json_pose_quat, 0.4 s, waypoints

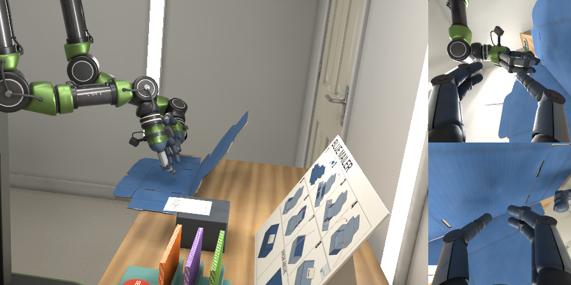R 509 -1 52, 38 41 -83, -13 91 39, 26, tips 0 -22 144, 12 22 146, -12 21 146. L 470 101 117, -4 -98 18, 45 -18 -87, 58, tips 0 38 145, 12 -37 146, -12 -37 146. Base. Camera 722 -1307 503, -7 96 -27, 99 10 9
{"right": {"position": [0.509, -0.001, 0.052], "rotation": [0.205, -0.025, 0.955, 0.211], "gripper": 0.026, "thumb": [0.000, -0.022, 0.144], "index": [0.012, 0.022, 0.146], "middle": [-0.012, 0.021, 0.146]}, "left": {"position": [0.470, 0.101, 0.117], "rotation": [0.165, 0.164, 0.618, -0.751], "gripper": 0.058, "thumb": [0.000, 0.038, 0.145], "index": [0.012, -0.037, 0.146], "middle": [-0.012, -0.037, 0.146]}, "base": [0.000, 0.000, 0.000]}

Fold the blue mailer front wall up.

{"right": {"position": [0.512, -0.010, 0.057], "rotation": [0.073, -0.044, 0.941, 0.327], "gripper": 0.018, "thumb": [0.000, -0.016, 0.143], "index": [0.012, 0.016, 0.145], "middle": [-0.012, 0.016, 0.145]}, "left": {"position": [0.385, 0.016, 0.105], "rotation": [0.198, -0.060, 0.614, -0.761], "gripper": 0.063, "thumb": [0.000, 0.041, 0.145], "index": [0.012, -0.040, 0.146], "middle": [-0.012, -0.040, 0.146]}}
